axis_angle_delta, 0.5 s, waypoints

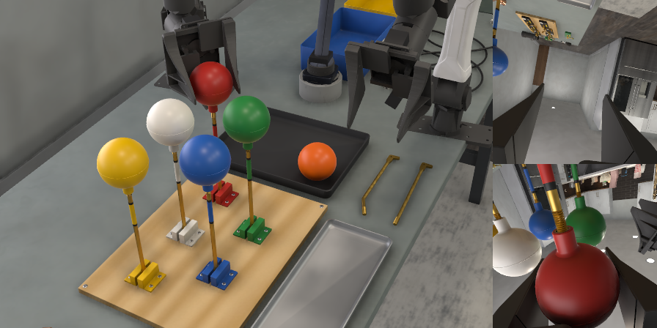R 465 -44 258, 73 69 0, -69 73 0, 75. L 501 233 270, 91 -13 -40, 14 99 -1, 75. Camera 1339 393 842, -73 -32 -60, -37 93 -4

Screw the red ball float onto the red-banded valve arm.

right position: -3.2 -2.8 0.1; rotation: 0.07 -0.15 0.99 0.5
left position: 0.0 0.0 0.0; rotation: -0.15 0.72 -0.68 0.1; gripper: 7.5
